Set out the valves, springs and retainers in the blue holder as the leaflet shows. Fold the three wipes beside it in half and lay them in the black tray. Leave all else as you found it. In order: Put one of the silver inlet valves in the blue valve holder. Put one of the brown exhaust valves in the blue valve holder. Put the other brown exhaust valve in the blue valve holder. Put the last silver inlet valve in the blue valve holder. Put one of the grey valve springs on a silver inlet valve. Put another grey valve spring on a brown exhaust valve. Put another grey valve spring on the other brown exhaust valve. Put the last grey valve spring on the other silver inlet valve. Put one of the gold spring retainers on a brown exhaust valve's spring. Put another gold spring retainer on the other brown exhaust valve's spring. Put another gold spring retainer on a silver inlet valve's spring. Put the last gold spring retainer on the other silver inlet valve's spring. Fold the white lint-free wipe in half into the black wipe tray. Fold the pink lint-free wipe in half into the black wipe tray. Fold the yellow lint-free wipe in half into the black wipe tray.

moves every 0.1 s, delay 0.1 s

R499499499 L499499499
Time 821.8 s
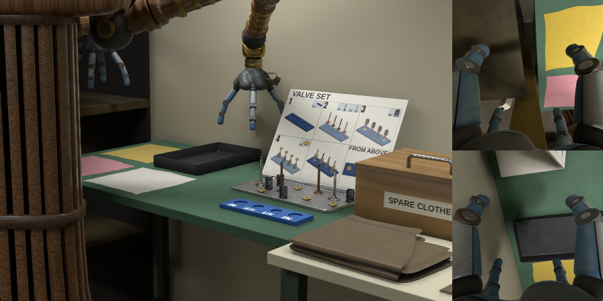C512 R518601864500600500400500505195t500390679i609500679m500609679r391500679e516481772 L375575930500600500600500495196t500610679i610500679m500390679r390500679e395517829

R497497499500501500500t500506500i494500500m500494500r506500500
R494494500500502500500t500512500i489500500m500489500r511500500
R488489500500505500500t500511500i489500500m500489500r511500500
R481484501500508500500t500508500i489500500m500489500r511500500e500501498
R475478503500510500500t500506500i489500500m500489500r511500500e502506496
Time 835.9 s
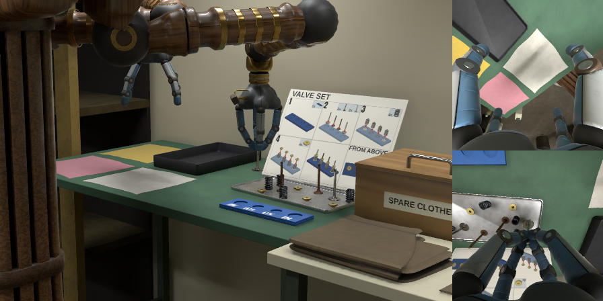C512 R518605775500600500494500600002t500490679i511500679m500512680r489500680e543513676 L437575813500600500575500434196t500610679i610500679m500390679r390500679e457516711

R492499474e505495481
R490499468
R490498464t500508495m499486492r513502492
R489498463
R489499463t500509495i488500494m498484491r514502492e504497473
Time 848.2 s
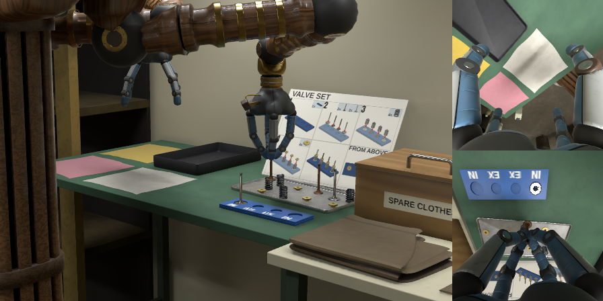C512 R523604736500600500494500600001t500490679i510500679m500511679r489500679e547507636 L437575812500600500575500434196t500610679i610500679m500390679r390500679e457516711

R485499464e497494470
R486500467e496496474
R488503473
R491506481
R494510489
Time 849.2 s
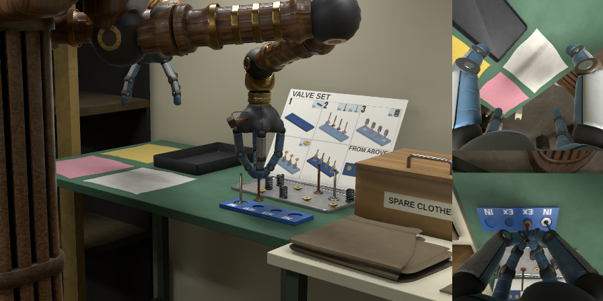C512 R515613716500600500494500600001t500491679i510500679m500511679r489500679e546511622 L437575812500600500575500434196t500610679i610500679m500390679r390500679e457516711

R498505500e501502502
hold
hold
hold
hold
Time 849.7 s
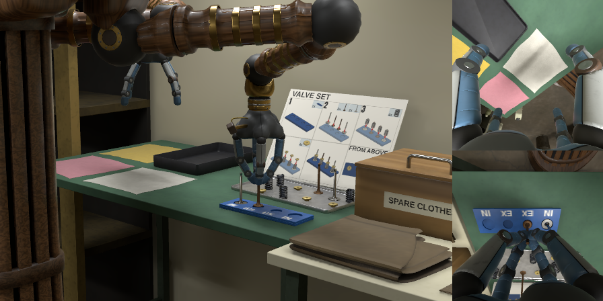C512 R515615716500600500494500600001t500491679i510500679m500511679r489500679e546512622 L437575812500600500575500434196t500610679i610500679m500390679r390500679e457516711

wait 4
R499501500
R499503500
R498503500
R498502500
R498501500
R499500500
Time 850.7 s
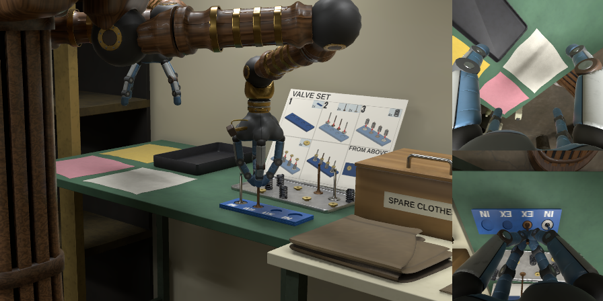C512 R515617716500600500494500600001t500491679i510500679m500511679r489500679e546513623 L437575812500600500575500434196t500610679i610500679m500390679r390500679e457516711

Ri485500491
hold
Rt500508496i489500494m500487493r511501494
Rt500503499i496500498m500496498r504500498
Rt500499500i501500500m500501500r499500500
Ri501500500m500501500r499500500
Rt500498499i502500499m500502499r498500499
Rt500498499i502500499m500502499r498500499
Rt500494500i506500500m500505500r494500500
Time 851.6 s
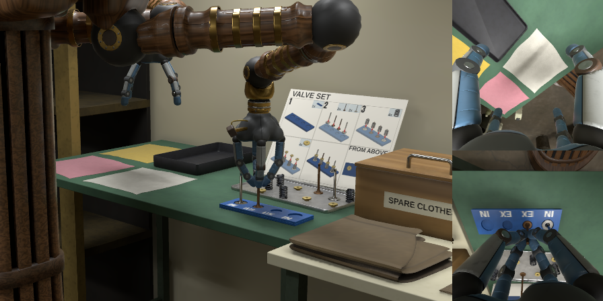C512 R515617716500600500494500600006t500488679i512500679m500514679r486500679e546513623 L437575812500600500575500434196t500610679i610500679m500390679r390500679e457516711

Rt500489500i511500500m500510500r489500500
Rm500508500r492500500
hold
hold
hold
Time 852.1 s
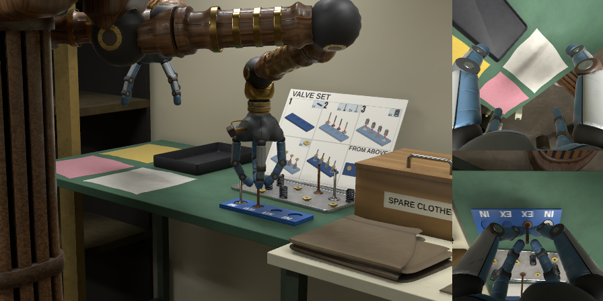C512 R515617716500600500494500600026t500477679i523500679m500523679r477500678e546513623 L437575812500600500575500434196t500610679i610500679m500390679r390500679e457516711

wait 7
R498495500
R498489500
R499482499
R499478500
R502478504e499486499
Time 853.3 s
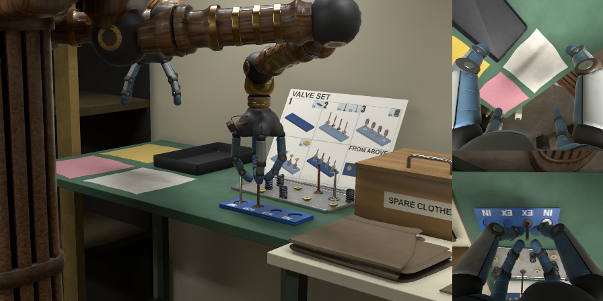C512 R515611716500600500494500600026t500477679i523500679m500523679r477500678e545509621 L437575812500600500575500434196t500610679i610500679m500390679r390500679e457516711

R507480508e499487505
R516488516e502496509
R524496524e504503515
R527500527e504506521
R528500528e504508521
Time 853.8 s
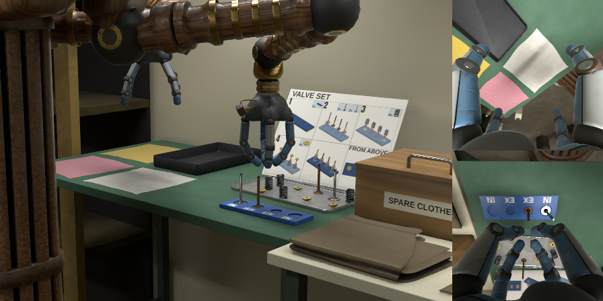C512 R523605723500600500494500600026t500477679i523500679m500523679r477500678e546506626 L437575812500600500575500434196t500610679i610500679m500390679r390500679e457516711

R529499529e503505524
R529498529
R529498529
R529499529
R529499528e501505527
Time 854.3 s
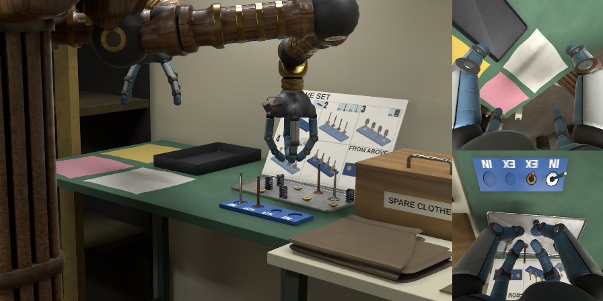C512 R542605740499600499494501600026t500477679i523500679m500523679r477500678e548510641 L437575812500600500575500434196t500610679i610500679m500390679r390500679e457516711

R529499528e500504527
R528498528e500508527
R525499525e499508526
R519503520
R513507514
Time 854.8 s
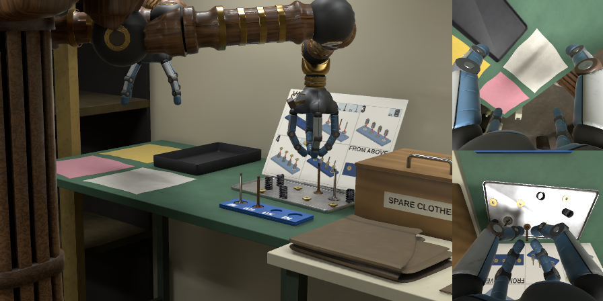C512 R557605754499600499494501600026t500477679i523500679m500523679r477500678e548512653 L437575812500600500575500434196t500610679i610500679m500390679r390500679e457516711

R507511507
R501516501
R498518500
R498517500e500511505
R498514500e500509504
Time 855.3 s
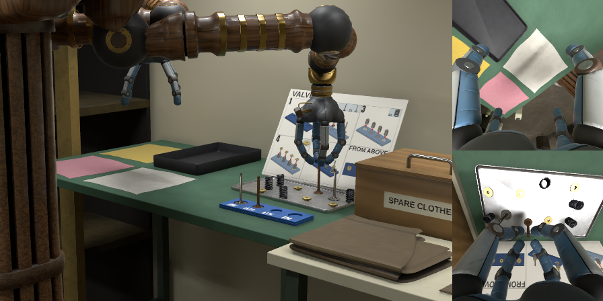C512 R561613758500600499494501600026t500477679i523500679m500523679r477500678e548518657 L437575812500600500575500434196t500610679i610500679m500390679r390500679e457516711

R499510500e500508503
Re500506503
R498500500
hold
hold
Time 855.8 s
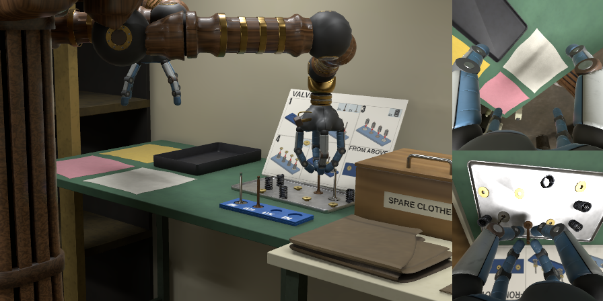C512 R561618758500600500494500600026t500477679i523500679m500523679r477500678e548520658 L437575812500600500575500434196t500610679i610500679m500390679r390500679e457516711

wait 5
Rt500502500i498500500m500497500r501500500
Rt500505500i495500500m500495500r504500500
Rt500505500m500494500
Rt500505500i495500500m500494499r504500500
Rt500505500i495500500m500494499r504500500
Rt500505500i495500500m500495500r504500500
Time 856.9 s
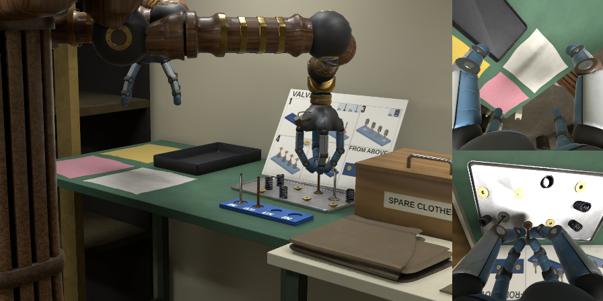C512 R561618758500600500494500600014t500483679i518500679m500516679r481500679e548520658 L437575812500600500575500434196t500610679i610500679m500390679r390500679e457516711

Rt500505500i495500500m500495500r505500500
Rt500505500i494500500m500495500r505500500
Rt500505500i494500500m500494500r505500500
Rt500501499i493500499m500499499r505500500
Rt500500499r506500500
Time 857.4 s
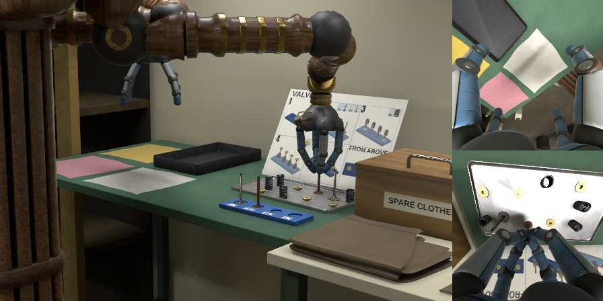C512 R561618758500600500494500600004t500488680i513500680m500512680r486500679e548520658 L437575812500600500575500434196t500610679i610500679m500390679r390500679e457516711

Rt500505498i494500497m500494497r504500498
Rt500509496i490500494m500487494r509500494
Rt500512494i485500490m500482491r515500490
Rt500512493i484500489m500481489r517500489
Rt500512493i484500490m500482490
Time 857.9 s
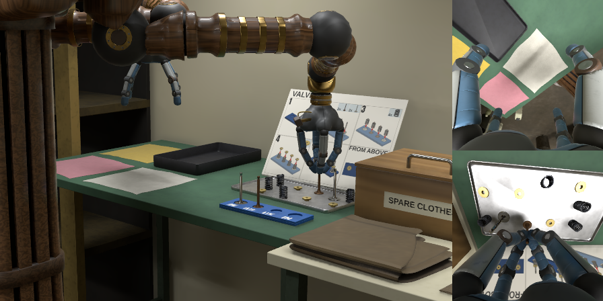C512 R561618758500600500494500600001t500490679i509500680m500511680r488500679e548520658 L437575812500600500575500434196t500610679i610500679m500390679r390500679e457516711

Ri485500491m500483490
hold
hold
R499494500
R499489500
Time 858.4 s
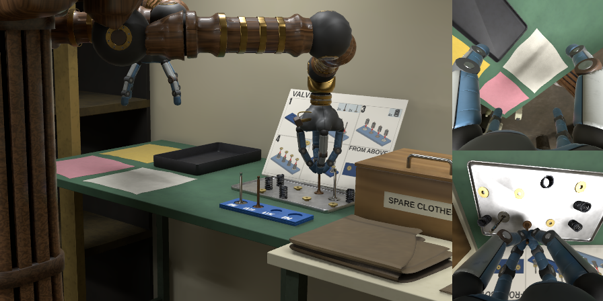C512 R561618758500600500494500600001t500490679i509500679m500511680r488500679e548520658 L437575812500600500575500434196t500610679i610500679m500390679r390500679e457516711

R498484499
R498480499
R499479500e499488500
R498480499
R495482494
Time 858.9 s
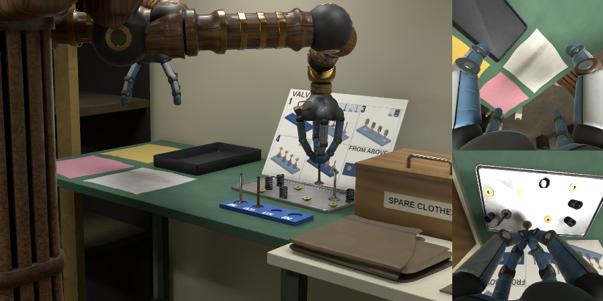C512 R561609758500600500494500600001t500490679i509500679m500511680r488500679e548515657 L437575812500600500575500434196t500610679i610500679m500390679r390500679e457516711

R492486488
R485492479
R480496472t500513493i486501492m499483490r516501490e501494475
R478498467e500493472
R477499466e500498470
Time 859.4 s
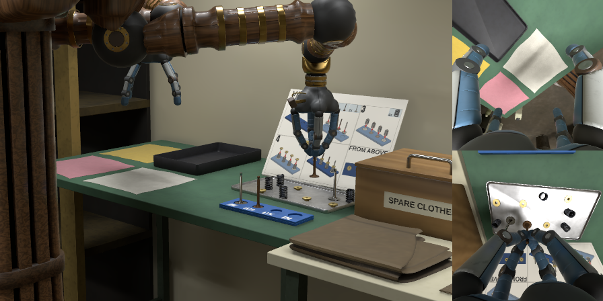C512 R554604747501600500494500600001t500490679i510500679m500511680r488500679e548509644 L437575812500600500575500434196t500610679i610500679m500390679r390500679e457516711

R476499465e499498470
R476499465e498497470
R476500465e497498471
R477499466e496497471
R477499465e494495471
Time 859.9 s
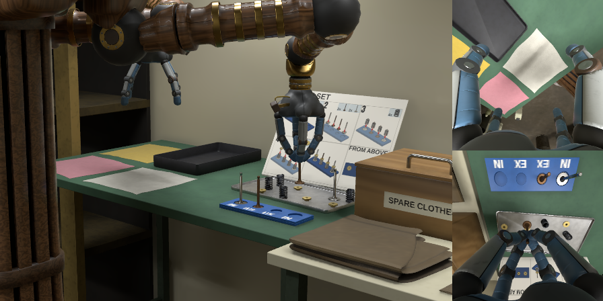C512 R541604728501600500494500600001t500490679i510500679m500511680r488500679e546506625 L437575812500600500575500434196t500610679i610500679m500390679r390500679e457516711

R477499465e493495471
R477499467e493497472
R479499470e493497475
R483502476
R487506483
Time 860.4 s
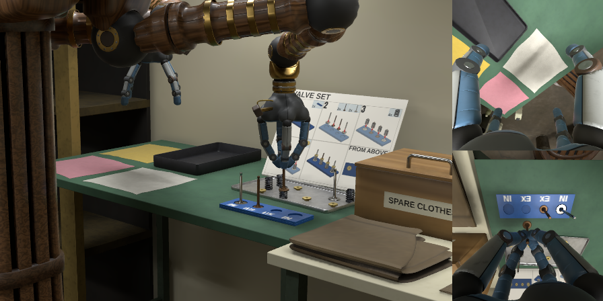C512 R529604710501600500494500600001t500490679i510500679m500511680r488500679e541504610 L437575812500600500575500434196t500610679i610500679m500390679r390500679e457516711

R492511490
R495514494
R497515497
R499516499
R499513500
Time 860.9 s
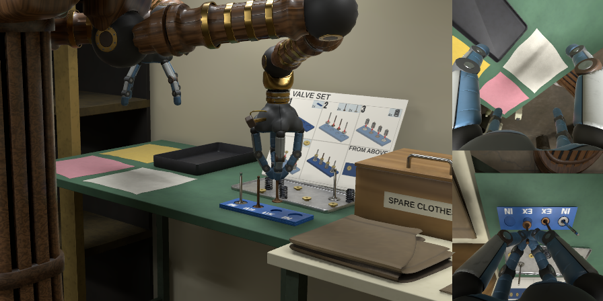C512 R526611706500600500494500600001t500490679i510500679m500511680r488500679e541508608 L437575812500600500575500434196t500610679i610500679m500390679r390500679e457516711

R498509500t500513492i487500493r516501490
R498505500
Re501499502
hold
hold
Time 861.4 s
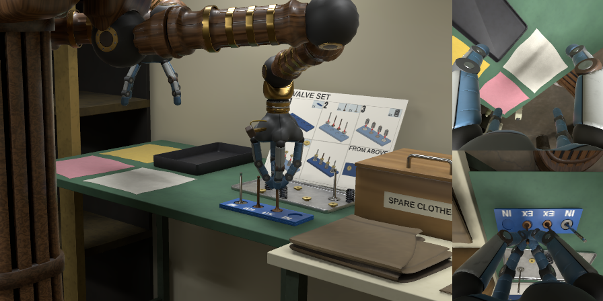C512 R527616706500600500494500600001t500491679i510500680m500511680r488500679e542511609 L437575812500600500575500434196t500610679i610500679m500390679r390500679e457516711

R498499500
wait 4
R498499500
R497500500
R497501500
R497502500
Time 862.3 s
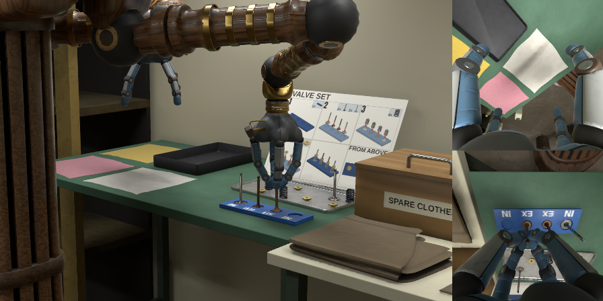C512 R526616706500600500494500600001t500491679i510500680m500511680r488500679e542511609 L437575812500600500575500434196t500610679i610500679m500390679r390500679e457516711

R498502500
R499502500
hold
hold
R498500500t500510494i491501495m499487493r513501493
Rt500503498i497500498m500495498r504500498
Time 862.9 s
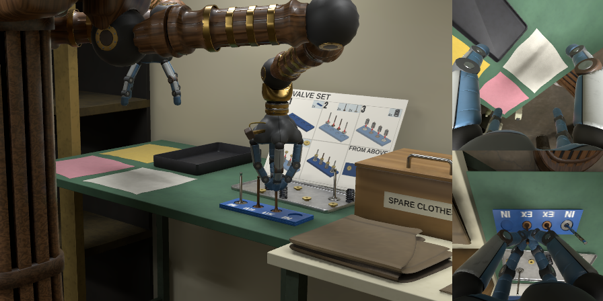C512 R526617706500600500494500600001t500491679i510501680m500511680r488500679e542511609 L437575812500600500575500434196t500610679i610500679m500390679r390500679e457516711

Rt500499500i501500500m500501500r499500500
Rt500499500i501500500m500501500r499500500
Rt500498500i502500500m500502500r498500500
Ri502500499m500502499r498500499
Rt500495499i507500499m500506499r495500499
Rt500490500i511500500m500510499r490500500
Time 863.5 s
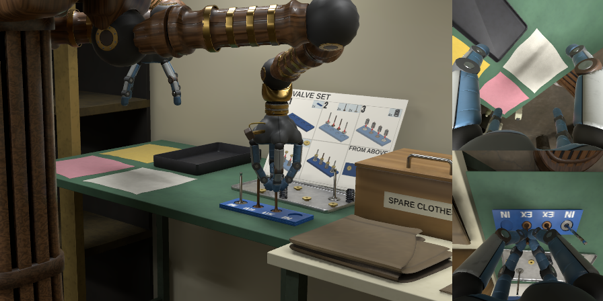C512 R526617706500600500494500600007t500487679i512500679m500514680r485500679e542512610 L437575812500600500575500434196t500610679i610500679m500390679r390500679e457516711

Ri510500500
Rt500494500r495500500
Rm500502500
hold
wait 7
R499494500
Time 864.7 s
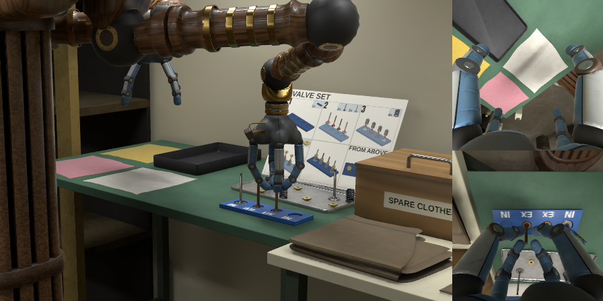C512 R526617706500600500494500600026t500477679i523500679m500523679r477500679e542512610 L437575812500600500575500434196t500610679i610500679m500390679r390500679e457516711

R499489500
R498482500
R499477501
R504477504
R511481509e501491506
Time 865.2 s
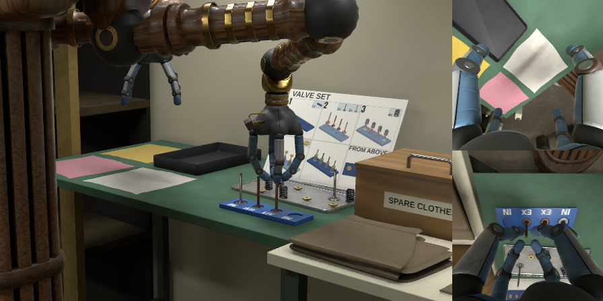C512 R526610706500600500494500600026t500477679i523500679m500523679r477500679e541507608 L437575812500600500575500434196t500610679i610500679m500390679r390500679e457516711

R519490517e504496515
R527497525e507504521
R531499528e508508524
R532499528e507505525
R531500527e506505525
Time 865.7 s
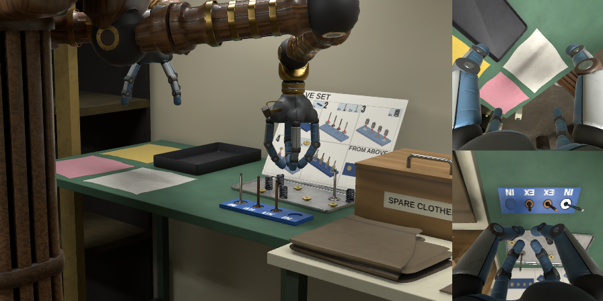C512 R541605718499600500494500600026t500477679i523500679m500523679r477500679e545506620 L437575813500600500575500434196t500610679i610500679m500390679r390500679e457516711

R531499527e506508526
R532498527e506510528
R532499527e505509529
R531499527e504509530
R529499526e503509529
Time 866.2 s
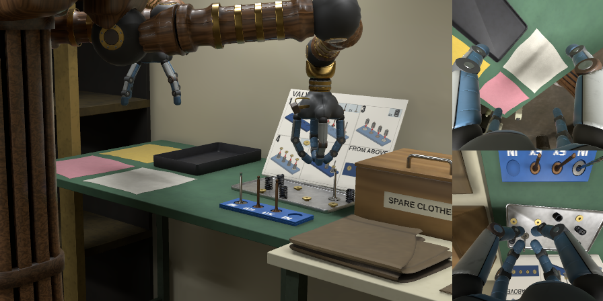C512 R557605732499600499494501600026t500477679i523500679m500523679r477500679e547509631 L437575812500600500575500434196t500610679i610500679m500390679r390500679e457516711

R523502521e502508525
R516506515e501508518
R508511507
R502516502
R499518500
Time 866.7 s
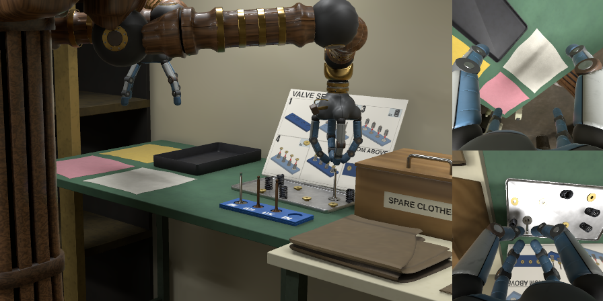C512 R570609742499600499494501600026t500477679i523500679m500523679r477500679e548515643 L437575812500600500575500434196t500610679i610500679m500390679r390500679e457516711

R499517500
R498514500
R498511500
Re500504503
hold
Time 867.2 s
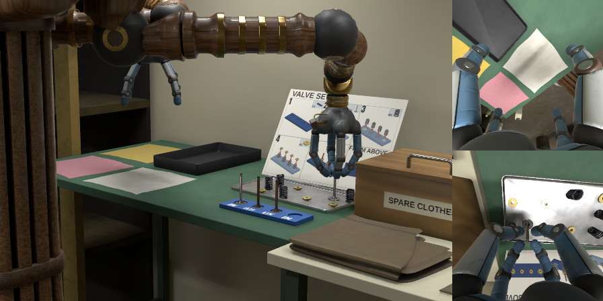C512 R570618742500600500494500600026t500477679i523500679m500523679r477500679e548519643 L437575812500600500575500434196t500610679i610500679m500390679r390500679e457516711

R498499500
hold
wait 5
Rt500502500i498500500m500497500r502500500
Rt500505500i495500500m500495500r504500500
Rt500505500m500495500r504500500
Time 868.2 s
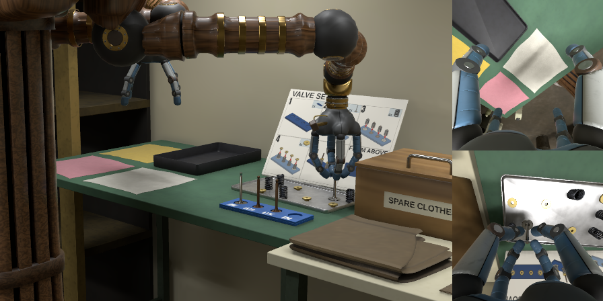C512 R570618742500600500494500600024t500478679i522500679m500522679r478500679e548519643 L437575812500600500575500434196t500610679i610500679m500390679r390500679e457516711

Rt500505500i495500500m500494500r505500500
Rt500505500i494500500m500494500r505500500
Rt500505500i494500500m500494500r505500500
Rt500505500i494500500m500494500r505500500
Rt500505500i494500499m500494499r505500500
